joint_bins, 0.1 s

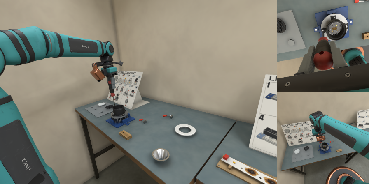R joints -36 -10 103 -1 86 -152, 467 287 222, 2 0 -100, 14 -99 0, 31. Camera 175 -485 399, 51 81 -28, 83 -55 -11

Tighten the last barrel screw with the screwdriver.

128 128 128 128 128 170 50
